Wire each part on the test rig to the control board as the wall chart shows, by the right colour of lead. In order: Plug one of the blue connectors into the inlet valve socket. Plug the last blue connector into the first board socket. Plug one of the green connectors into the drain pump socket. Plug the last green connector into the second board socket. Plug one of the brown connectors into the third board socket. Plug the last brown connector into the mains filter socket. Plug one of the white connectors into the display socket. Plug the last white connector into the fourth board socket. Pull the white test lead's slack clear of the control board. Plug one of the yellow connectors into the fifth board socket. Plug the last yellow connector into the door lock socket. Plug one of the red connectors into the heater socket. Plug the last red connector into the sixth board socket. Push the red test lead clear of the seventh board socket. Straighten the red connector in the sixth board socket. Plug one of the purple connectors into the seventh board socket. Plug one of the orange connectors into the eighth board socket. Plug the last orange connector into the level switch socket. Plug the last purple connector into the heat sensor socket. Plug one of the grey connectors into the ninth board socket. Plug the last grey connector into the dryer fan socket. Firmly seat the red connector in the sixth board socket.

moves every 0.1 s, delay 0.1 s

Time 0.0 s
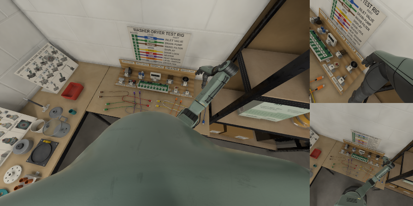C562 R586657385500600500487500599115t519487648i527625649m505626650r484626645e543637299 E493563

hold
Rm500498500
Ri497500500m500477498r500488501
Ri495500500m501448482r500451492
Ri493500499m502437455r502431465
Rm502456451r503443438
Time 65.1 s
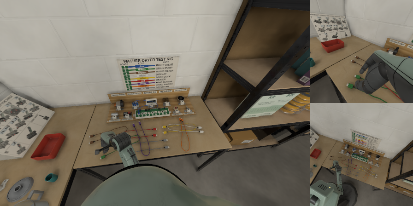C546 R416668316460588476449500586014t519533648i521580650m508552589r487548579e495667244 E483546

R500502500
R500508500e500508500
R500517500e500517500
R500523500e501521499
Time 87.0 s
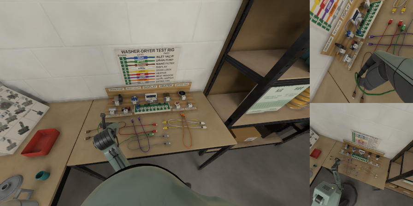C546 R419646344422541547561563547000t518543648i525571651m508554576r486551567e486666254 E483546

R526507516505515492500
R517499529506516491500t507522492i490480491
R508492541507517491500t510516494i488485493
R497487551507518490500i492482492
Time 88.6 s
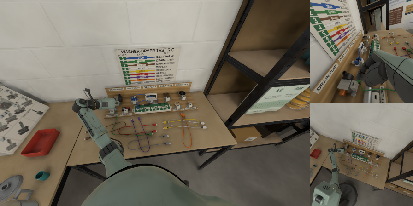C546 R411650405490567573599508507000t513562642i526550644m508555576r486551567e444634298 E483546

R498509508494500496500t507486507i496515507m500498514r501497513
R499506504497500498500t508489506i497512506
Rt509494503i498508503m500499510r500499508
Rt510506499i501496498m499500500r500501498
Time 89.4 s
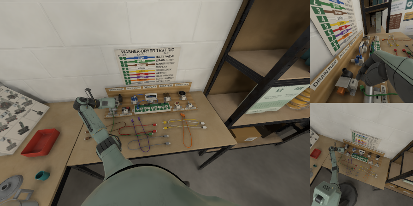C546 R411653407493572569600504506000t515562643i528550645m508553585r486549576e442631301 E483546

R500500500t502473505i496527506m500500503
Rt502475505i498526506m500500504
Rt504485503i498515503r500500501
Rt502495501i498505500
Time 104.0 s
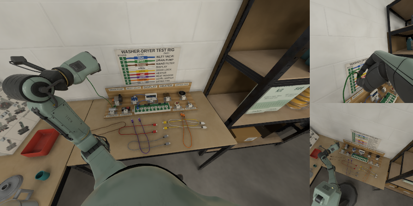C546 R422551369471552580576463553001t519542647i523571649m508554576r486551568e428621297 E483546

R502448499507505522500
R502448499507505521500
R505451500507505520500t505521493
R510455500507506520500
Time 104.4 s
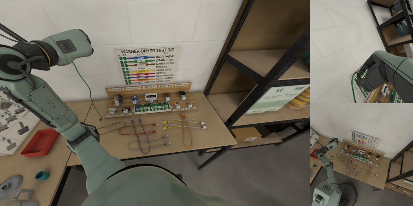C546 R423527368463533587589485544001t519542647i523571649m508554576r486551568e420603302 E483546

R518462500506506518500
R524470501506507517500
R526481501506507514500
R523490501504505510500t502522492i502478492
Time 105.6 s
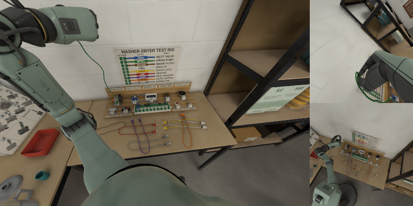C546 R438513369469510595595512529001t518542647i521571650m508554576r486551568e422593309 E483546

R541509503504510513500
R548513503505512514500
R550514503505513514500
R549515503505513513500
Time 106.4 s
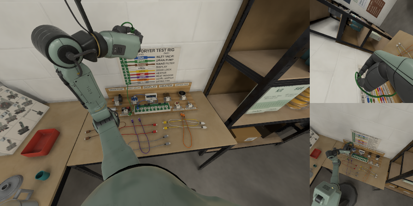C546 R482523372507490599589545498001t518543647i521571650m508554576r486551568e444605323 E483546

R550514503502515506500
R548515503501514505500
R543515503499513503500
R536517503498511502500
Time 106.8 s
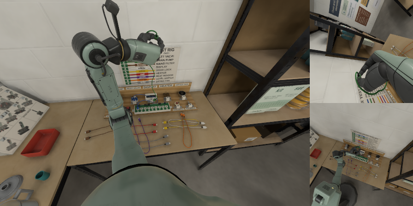C546 R504530374528490595584551481001t518543647i521571650m508554576r486551568e459610328 E483546

R525521502498508501500
R515526500497505500500
R500531498496502500500
R486534497496498500500
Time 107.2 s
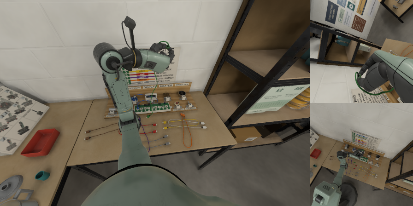C546 R511542374536494593582551472001t517543647i521571650m508554576r486551568e465619325 E483546

R473536496496494500500
R465537495495492499500
R460534494495491498500
R458531494495490497500
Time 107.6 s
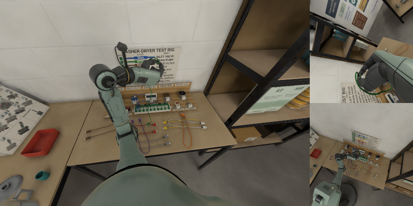C546 R496558372525499597585547478001t517543647i521571650m508554576r486551568e460632312 E483546

R457530494494489497500
R456530494493489497500
R453531494493489496500
R451532494493488494500
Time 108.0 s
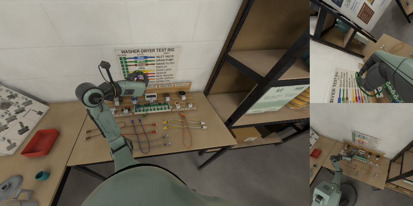C546 R476572369509508599591541488001t517543647i521571650m508554576r486551568e454642298 E483546

R450533494492487494500
R449533494492487494500
R448534494492487493500
R447534494492487493500
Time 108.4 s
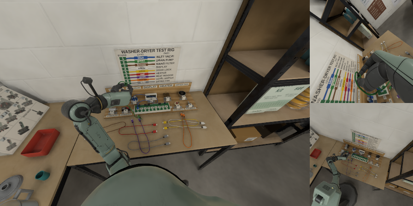C546 R452587366492519598595530502001t517543647i521571650m508554576r486551568e452649284 E483546

R447534494493487494500
R448534494493487494500
R448534494493487494500
R448534494493487494500
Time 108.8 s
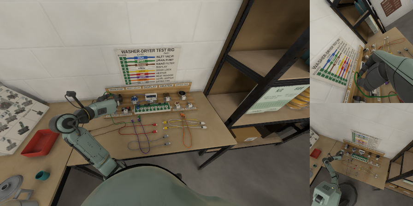C546 R428603363477531592596522517001t517543647i521571650m508554576r486551568e452652274 E483546

R451532494494488494500
R457531494494490495500
R467531492494491496500
R478532490495492496500
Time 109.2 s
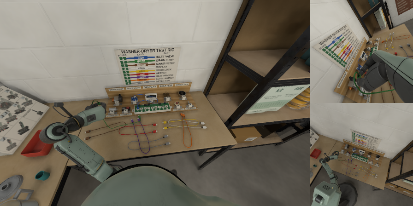C546 R409618360466541585594516530001t517543647i521571650m508554576r486551568e452654269 E483546

R493534485496493497500
R507537481496494499500
R523537478496495500500
R533536478496497500500
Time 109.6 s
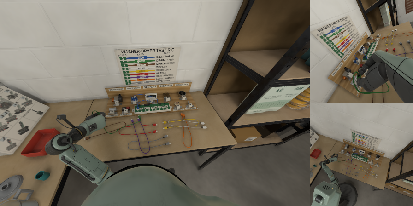C546 R411634352460547579592515537001t517543647i521571650m508554576r486551568e464661261 E483546

R534530483497499500500
R530523490497500500500
R526518499497502500500
R522513509498504500500
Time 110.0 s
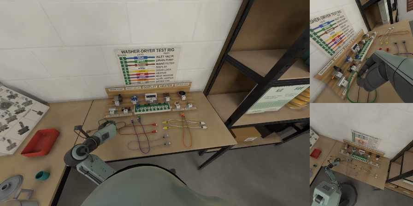C546 R424645347460550577591517537001t517543647i521571650m508554576r486551568e479665253 E483546

R516504523498506501500
R509496535499508503500
R500490548500509504500
R492487557499509503500
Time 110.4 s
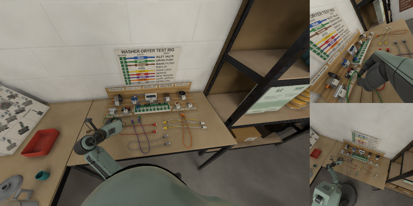C546 R428645362466549580594522527001t517543647i521571650m508554576r486551568e473663261 E483546

R485488561497507501500
R480492560496506499500
R477497554495504497500
R476501546494502495500
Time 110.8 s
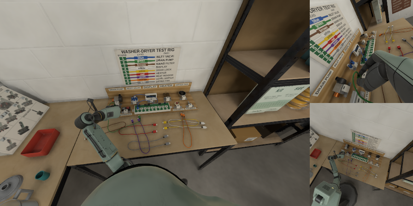C546 R421642387474554580596522516001t517543647i521571650m508554576r486551568e457652282 E483546

R478505539492502494500
R481510533491502492500
R485513528491501492500
R490514521492500493500
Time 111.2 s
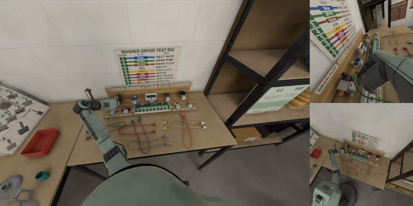C546 R413647402484566573599512511001t517543647i521571650m508554576r486551568e447639295 E483546

R493512514493500494500
R496510508494500495500
R498509506495500495500
R498510506495500496500
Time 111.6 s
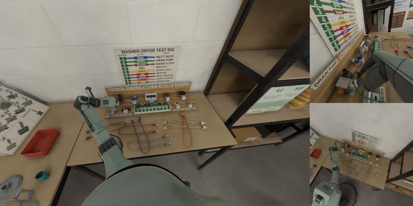C546 R412652407490574567599505510001t517543647i521571650m508554576r486551568e443632301 E483546

R498508505496500497500
R499503502498500498500
hold
hold
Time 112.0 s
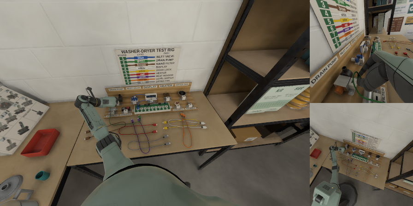C546 R411654408493577564600502509001t517543647i521571650m508554576r486551568e442629303 E483546

hold
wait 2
R500499500e499503501
Re499507502
Re498510502
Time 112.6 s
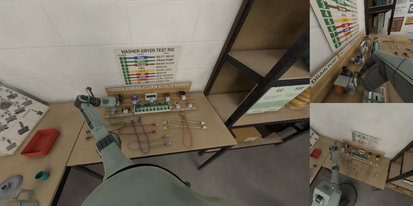C546 R411653408493577564600502509001t517543647i521571650m508554576r486551568e441629303 E483546

R500500500e498511502
Re498510502
R500500500
Re499503501
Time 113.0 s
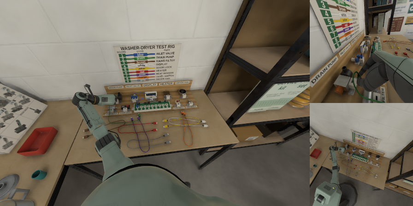C546 R411647408493577564600502509001t517543647i521571650m508554576r486551568e441627304 E483546

hold
hold
hold
hold
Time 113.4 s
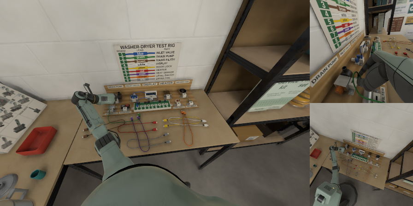C546 R411647408493577564600502509001t517543647i521571650m508554576r486551568e441627304 E483546

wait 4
R499500505501502500500
R498501510502504500500
R498501514502507501500
R498503516503508501500
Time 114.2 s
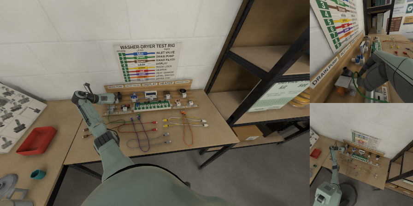C546 R411647411495576565600502505001t517543647i521571650m508554576r486551568e438621307 E483546

R497504514503508500500
R498505509503508500500
R499506505
R500507502
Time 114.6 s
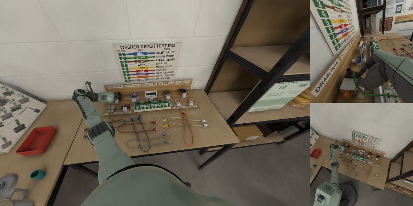C546 R410649417503572569600502493001t517543647i521571650m508554576r486551568e434610312 E483546

R500506501500500500500
R500504501
R499504500
R500505500
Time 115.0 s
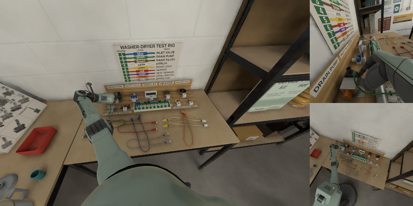C546 R410652417504572569600502493001t517543647i521571650m508554576r486551568e434609313 E483546

R500505500
R500504500
R500504500
R500505500
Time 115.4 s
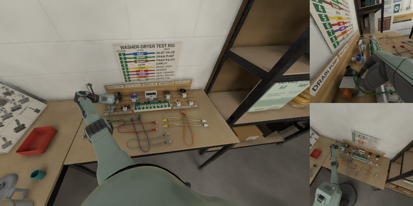C546 R410653417504572569600502493001t518543647i521571650m508554576r486551568e433609313 E483546

hold
hold
hold
hold
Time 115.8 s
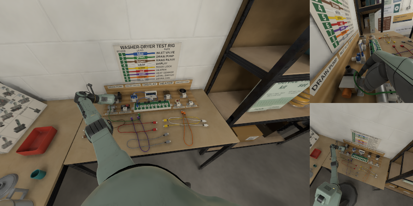C546 R410653417504572569600502493001t518543647i521571650m508554576r486551568e433609313 E483546

hold
R501505501498499501500
R501506502496498502500t504523492i504477491
R501508502
R501510502
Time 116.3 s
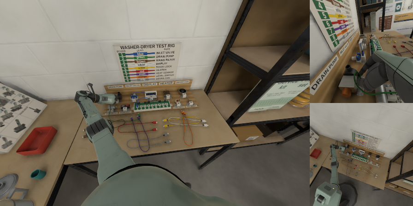C545 R410654418501574567600504494001t518543647i521571650m508554576r486551568e434609314 E483546

R500511501
R500513501
R500513501
R501511502
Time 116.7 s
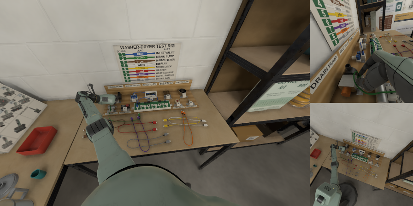C545 R410655418501574568600504494001t519543648i521571650m508554576r486551568e434609314 E483546

hold
hold
R501506501
R501502500
R500500501
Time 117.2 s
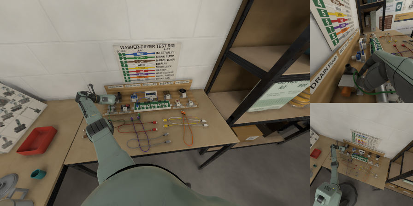C545 R410655418501574567600504494001t519543648i521571650m508554576r486551568e434610313 E483546

R500498501
hold
hold
hold
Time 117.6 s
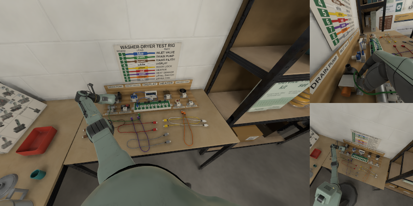C546 R410655417501575567600504494001t518543648i521571650m508554576r486551568e435609313 E483546

R500501500
R500503500t502517494i503482493
R500504500t501506498i501494498
Rt500499500i500501500
R501503500
Rt500499500
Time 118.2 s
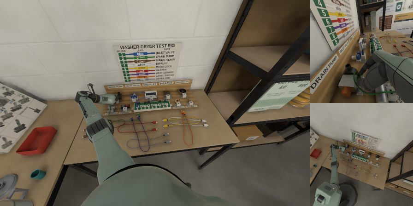C546 R410655418501574567600504494003t518541648i521573650m508554576r486551568e434609313 E483546

Rt500499500i500501500
Rt500499500
R500498499i499502500
Ri499500500
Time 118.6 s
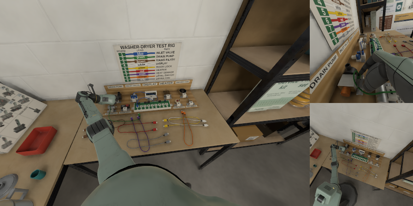C546 R410655417501574567600504494006t518539648i521574650m508554576r486551568e435610313 E483546

R500499500
R500499500i500499500
hold
hold
R500489493
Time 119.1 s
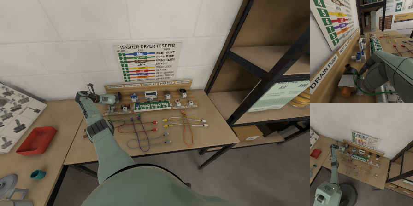C546 R410655417501574567600504494006t518539648i521574650m508554576r486551568e435610313 E483546

R500476486
R500466481t500499500m500500502r500499502
R500461479t501498500i500501500m500499506r500499506
R503455486502501501500m500497507r500497508
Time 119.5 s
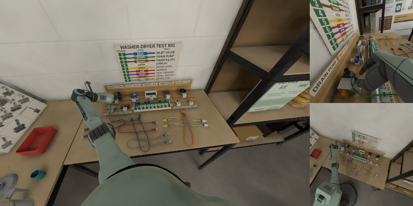C546 R410643411501574567600504495006t518539648i521574650m508554577r487551569e436618308 E483546

R507450497505503504500i500501500m500499508r500498508
R513447507507504506500t501495501i499504500m499501505r500499506
R518447514508505507500i499505500m499502504
R521449518507502508500m500500503
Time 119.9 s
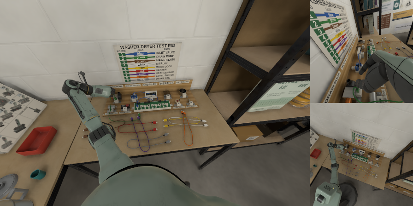C546 R414621411498569572599512491011t519535648i521577650m508552586r487548579e436615311 E483546

R522448520504496507500m500500502
R521453518499487504500m500500502
R518461515494478500500
R515470511492472496500
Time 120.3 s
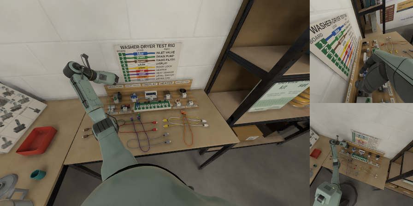C546 R422600419483567572598520504014t519533649i520580650m508553589r487549579e442610319 E483546

R511477507491469493500
R508485504492467491500
R506492500493466489500
R504498497495466487500
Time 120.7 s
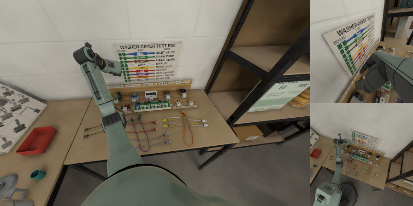C546 R426591421463579549587512547015t519533649i520580650m508553589r487549579e451609325 E483546

R504501495496466486500
R504503493498466486500
R505504492499467486500
R505505490500467486500
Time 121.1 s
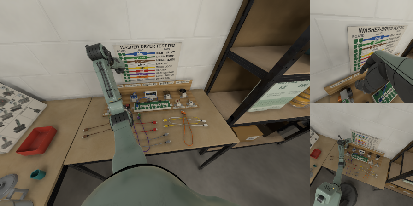C546 R428592417462589525554500584015t519533649i520580650m508553589r487549579e459611327 E483546

R506506489502467485500
R507507490504467485500
R508507490505467485500
R509507489506468485500
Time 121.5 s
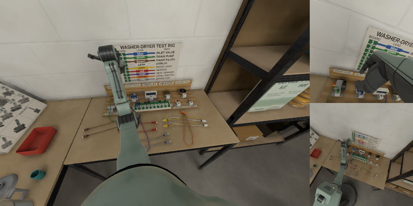C546 R431595412475596513505488599015t519533649i520580650m508553589r487549579e466615328 E483546

R510506489507468486500
R510506489509468486500
R511507489510468486500
R511506490511469486500
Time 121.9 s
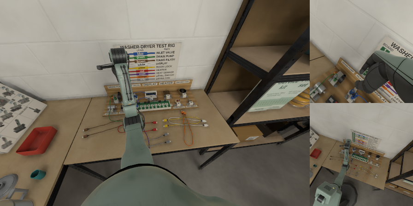C546 R436598407491598517454480587015t519533649i520580650m508553589r487549579e473619327 E483546

R512506491513469487500
R513508491514469487500
R513508491515470487500
R513510490516470488500
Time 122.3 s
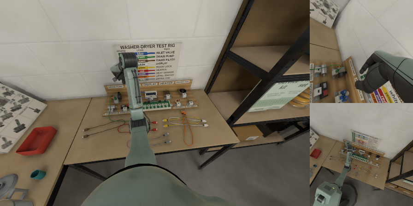C546 R442600404499593536417479551015t519533649i520580650m508553589r487549579e480624325 E483546

R513512490517470489500
R514515489518471489500
R515518488518471490500
R516523486518472491500
